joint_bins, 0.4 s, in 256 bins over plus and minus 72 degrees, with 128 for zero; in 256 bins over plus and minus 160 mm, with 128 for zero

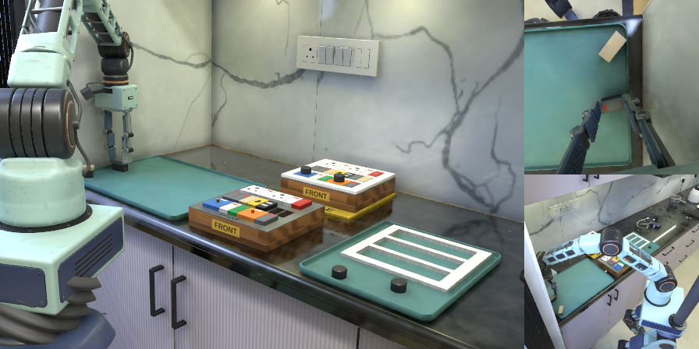R joints -20 46 -9 75 8 60 28, 612 144 50, 0 0 -100, 33 94 0, 43. Torso joints 333. Base. Camera -719 -489 421, 94 18 -28, 19 -98 3

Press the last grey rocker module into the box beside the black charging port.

128 127 128 127 128 130 128 62 128 128 128 128
